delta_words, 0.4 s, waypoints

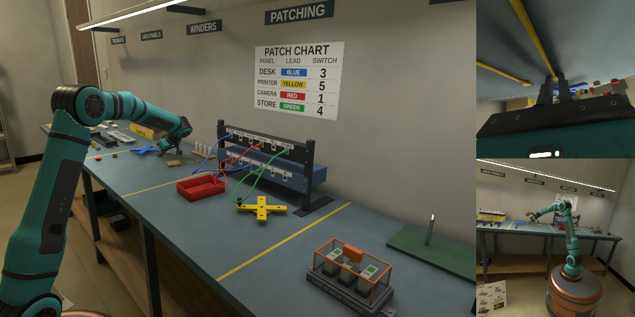R -400 448 1441, -60 71 38, -54 0 -84, 12. Base. Camera 1284, 0 31 95, 100 0 0

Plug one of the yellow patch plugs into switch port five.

R right 7 up 51 away 4 tipaway 0 close 12
